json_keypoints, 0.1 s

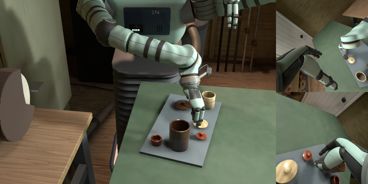R 582 178 73, -1 -1 -100, 97 23 -1, 11, tips 13 23 104, 13 56 105, 5 37 62. L 419 274 353, 0 0 -100, -100 0 0, 81, tips 13 10 103, 18 -89 104, 3 -90 105. Camera 1518 62 769, -84 -6 -53, -6 100 -2
{"right": {"points": [583.7, 179.1, 193.3, 567.3, 174.7, 73.5, 597.0, 181.9, 73.1], "thumb": [12.5, 23.0, 104.0], "index": [12.9, 55.5, 105.2], "middle": [5.4, 36.7, 62.2]}, "left": {"points": [419.1, 274.0, 472.8, 368.6, 273.8, 352.9, 469.2, 273.9, 352.7], "thumb": [12.7, 10.3, 103.3], "index": [17.8, -89.0, 104.3], "middle": [3.4, -89.5, 105.2]}}

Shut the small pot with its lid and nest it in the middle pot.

{"right": {"points": [588.0, 196.9, 172.4, 572.5, 193.3, 52.4, 603.1, 201.2, 52.4], "thumb": [12.5, 22.0, 104.1], "index": [12.9, 56.2, 104.8], "middle": [5.4, 36.7, 62.4]}, "left": {"points": [419.1, 273.7, 472.6, 368.6, 273.4, 352.7, 469.2, 273.5, 352.6]}}
